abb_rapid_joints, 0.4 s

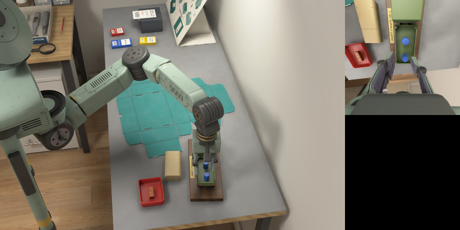R joints -15 105 82 99 73 95 32, 625 -302 115, 0 0 -100, 88 -47 0, 41. Torso joints 601. Base. Camera 145 -1025 1183, 33 64 -69, 88 -47 -2
MoveAbsJ [-14.7,105.3,82.0,99.2,73.3,95.1,31.7], vmax, fine, tool0;
g_MoveTo 40.9;
Set_torso [600.7];
Set_base [0.0,0.0,0.0];

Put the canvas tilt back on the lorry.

MoveAbsJ [-27.9,105.9,76.2,112.4,69.8,96.1,30.5], vmax, fine, tool0;
g_MoveTo 69.9;
Set_base [-0.1,0.0,0.0];
